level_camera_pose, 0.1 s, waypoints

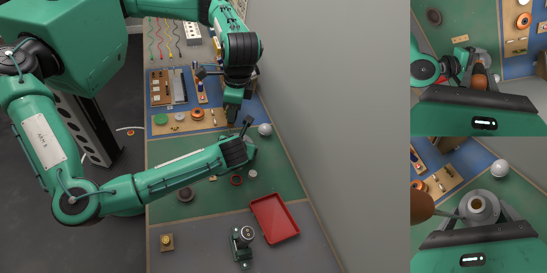R 121 644 476, 23 72 66, 94 1 -34, 98. L 82 489 473, 0 100 1, 22 -1 98, 29. Base. Camera 1497, 0 78 62, 100 0 0
R530661369523572566594501466098 L520622368500600501522499598029 B500500500

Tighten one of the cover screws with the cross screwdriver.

R530661369523572565594500466088 L520622368501600501565499576000
